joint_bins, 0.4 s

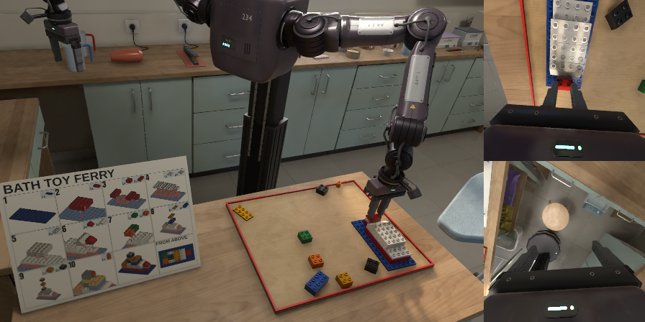R joints -34 140 25 90 -68 40 124, 513 -368 362, 0 0 -100, 0 -100 0, 110. L joints 57 117 -105 104 -43 4 -48, 152 587 78, -1 0 -100, 82 -57 0, 24. Torso joints 849. Base. Camera 1053 685 779, -68 -46 -57, -60 79 8

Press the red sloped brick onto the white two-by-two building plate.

127 128 128 128 128 128 128 255 136 124 117 123 134 125 126 43 129 128 128 128
